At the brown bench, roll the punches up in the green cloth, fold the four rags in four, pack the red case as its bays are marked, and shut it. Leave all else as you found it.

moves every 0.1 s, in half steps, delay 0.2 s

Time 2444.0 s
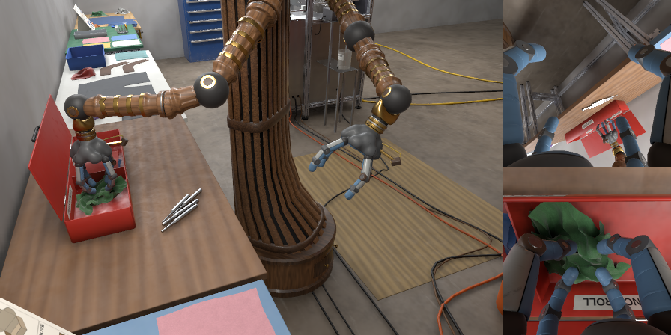C531 R362672521499600500458499409048t500466679i534500679m500534679r466500679e466590524 L558651490443581485529502404159t500589679i590500679m500410679r410500679e594571603

R499524502
R499516502
R500510504
R500508504
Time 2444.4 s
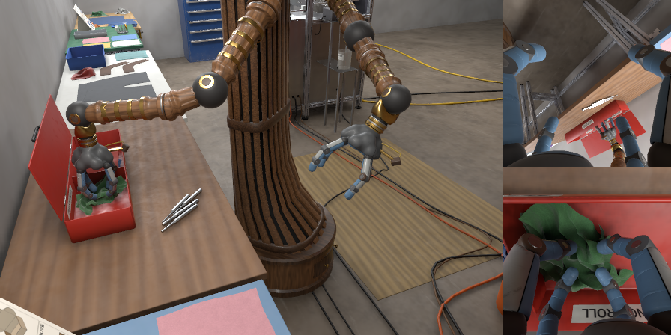C531 R362678521499600500458499409048t500466679i534500679m500534679r466500679e465591525 L558651490443581485529502404159t500589679i590500679m500410679r410500679e594571603

R500508504
R499508502
R499508502i501500500
hold
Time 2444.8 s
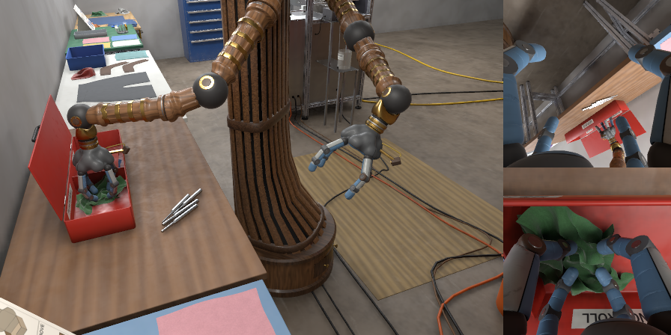C531 R362679521499600500458499409048t500466679i534500679m500534679r466500679e465591526 L558651490443581485529502404159t500589679i590500679m500410679r410500679e594571603

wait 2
Rr500501500
R502500501t500499501r499501500
R504500495i501500501
R504500491t500499501i502500501m500501500r498500500
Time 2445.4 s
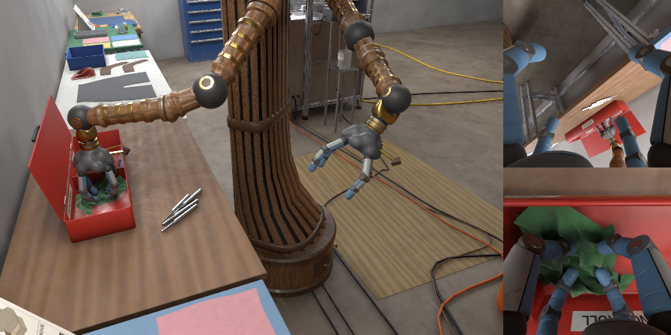C531 R362680521499600500458499409048t500466679i534500679m500534679r466500679e465592527 L558651490443581485529502404159t500589679i590500679m500410679r410500679e594571603

R504500489t500499500
R505500487i503500501m500502500r498500500
R505500487i503500500
R504500489i504501500r498501499
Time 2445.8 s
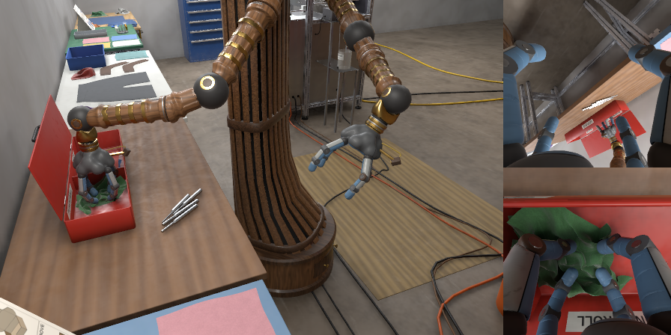C531 R363680519499600500458499409050t500464679i534500679m500534679r465500679e466592526 L558651490443581485529502404159t500589679i590500679m500410679r410500679e594571603

R504500489m501502500r499500500
R504498489t500499499i504501500
R506498489i503501501m501503501
R506500489t500499500i503501501
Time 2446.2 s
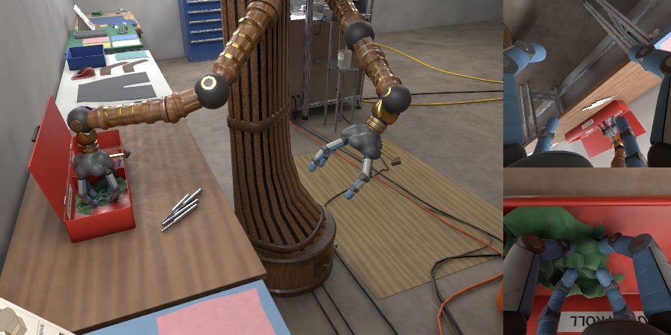C531 R364680516499600500458499409052t500464679i537500678m500535678r463500678e467591525 L558651490443581485529502404159t500589679i590500679m500410679r410500679e594571603

R504500489
R504500491t500498500i502500500m500503500r498500500
R503498493t500498500i501500500
R501498496t500496500i502500500m500505500r496500500
